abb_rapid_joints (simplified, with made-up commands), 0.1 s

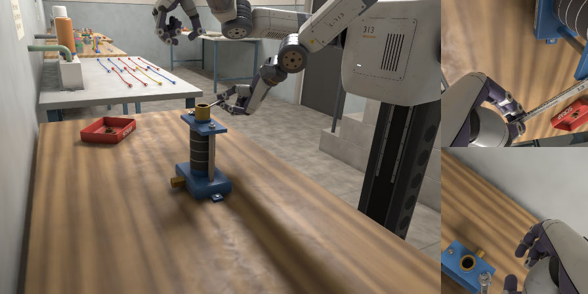R joints 93 21 -59 63 70 -94 39, 683 -118 1071, -21 20 -96, 98 4 -21, 14, tips 17 26 107, 17 67 108, 6 43 74, -10 41 66, -22 39 59. L joints 125 -2 -139 99 158 1 161, 553 -159 924, 47 -87 -15, 14 -9 99, 0, tips 14 -39 124, 23 -51 126, 7 -52 125, -10 -43 56, -22 -42 50. Torso joints 592. Base. Camera 1021 542 1136, -51 -77 -38, -84 55 3
T_ROB_R: MoveAbsJ [93.1,21.4,-58.7,62.7,69.9,-93.6,39.5], v10, fine, tool0;
T_ROB_R: g_MoveTo 14.5;
T_ROB_R: Set_thumb [17.3,26.0,106.7];
T_ROB_R: Set_index [17.4,67.5,107.8];
T_ROB_R: Set_middle [6.5,43.5,74.0];
T_ROB_R: Set_ring [-10.2,40.5,66.2];
T_ROB_R: Set_little [-21.5,39.5,59.3];
T_ROB_L: MoveAbsJ [125.2,-1.6,-139.3,99.4,158.2,0.5,160.5], v10, fine, tool0;
T_ROB_L: g_MoveTo 0.0;
T_ROB_L: Set_thumb [14.4,-38.9,123.6];
T_ROB_L: Set_index [23.5,-51.3,125.5];
T_ROB_L: Set_middle [6.9,-52.0,124.9];
T_ROB_L: Set_ring [-10.3,-43.2,55.8];
T_ROB_L: Set_little [-22.1,-42.1,50.5];
Set_torso [592.5];
Set_base [0.0,0.0,0.0];

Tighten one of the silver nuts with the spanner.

T_ROB_R: g_MoveTo 14.4;
T_ROB_R: Set_thumb [17.0,25.7,106.6];
T_ROB_R: Set_index [17.3,67.9,107.8];
T_ROB_R: Set_middle [6.5,43.5,74.1];
T_ROB_R: Set_ring [-10.2,40.3,65.9];
T_ROB_R: Set_little [-20.7,39.3,59.4];
T_ROB_L: MoveAbsJ [120.5,6.5,-134.6,99.3,151.7,-6.6,153.5], v400, fine, tool0;
T_ROB_L: Set_thumb [19.1,-72.3,106.4];
T_ROB_L: Set_index [18.2,-31.1,115.4];
T_ROB_L: Set_middle [4.5,-36.2,115.8];
T_ROB_L: Set_ring [-10.7,-42.7,55.6];
T_ROB_L: Set_little [-21.7,-42.1,50.4];
Set_base [0.0,0.1,0.0];
